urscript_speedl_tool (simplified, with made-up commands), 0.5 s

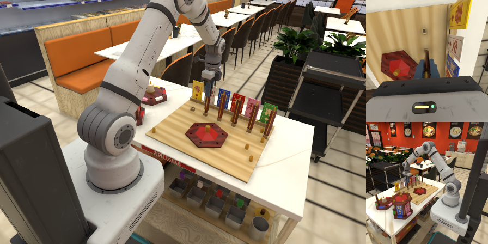R 151 493 941, 0 100 0, 53 0 85, 13. Base. Camera 1528, 3 58 81, 100 -6 0

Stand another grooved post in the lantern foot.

speedl(in_tool([0.108, 0.010, -0.064, 0.00, 0.00, 0.66]), a=5)
rq_move(240)
set_base([0.000, 0.000, 0.000])
